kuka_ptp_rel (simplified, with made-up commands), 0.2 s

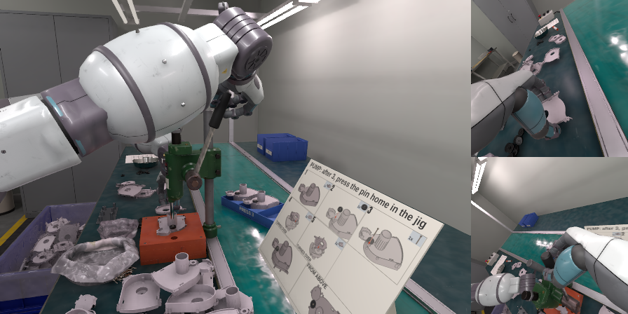R joints 130 41 -67 63 126 -76 35, 891 -167 1182, -41 79 -47, 91 32 -26, 18, tips 23 44 151, 31 82 155, 5 83 156. L joints 140 25 -120 88 95 -103 166, 779 180 790, 1 0 -100, 31 -95 0, 67, tips 21 -14 153, 34 -100 155, 9 -101 155. Torso joints 281. Base. Camera 724 -904 1231, 26 94 -23, 96 -27 1

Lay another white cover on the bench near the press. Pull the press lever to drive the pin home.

R: PTP_REL {A1 0.24, A2 -2.16, A3 -0.30, A4 -4.36, A5 0.49, A6 -2.76, A7 0.45}
R: GRIP(3.2)
L: PTP_REL {A1 0.00, A2 0.04, A3 -0.01, A4 0.12, A5 -0.01, A6 0.02, A7 0.09}
L: GRIP(51.6)
